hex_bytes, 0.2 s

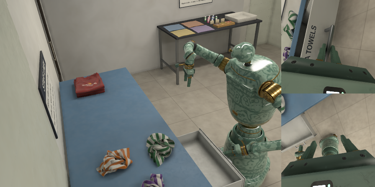R 264 900 1609, -9 100 -1, -10 0 100, 80. L 459 1282 1233, -87 44 23, 47 87 16, 16. Base. Camera 1986, -5 51 86, 100 9 0

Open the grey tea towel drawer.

80080080080080080045D82A8337B2800800800FFF800800800
